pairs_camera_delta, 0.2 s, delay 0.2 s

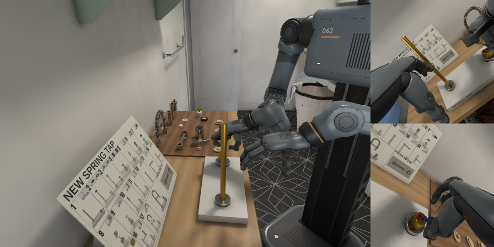R 154 93 873, -17 83 54, -92 -33 22, 17, tips 17 23 107, 26 69 109, 6 44 75, -13 40 67. L 224 120 623, -20 86 47, 95 28 -11, 96, tips 17 13 122, 29 -106 123, 6 -107 125, -18 -107 121. Base. Camera 570, -6 -90 -42

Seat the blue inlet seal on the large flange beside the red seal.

R: position x=+0 y=+0 z=+3 rotation rx=-3.3 ry=+2.4 rz=-1.4 grip=-3 thumb thumb_x=+0 thumb_y=+3 thumb_z=+0 index index_x=-1 index_y=-3 index_z=+0 middle middle_x=+0 middle_y=+0 middle_z=+0 ring ring_x=+0 ring_y=+0 ring_z=+0 | L: position x=+0 y=+0 z=+0 | base forward=+0 left=+0 turn_left=+0.0
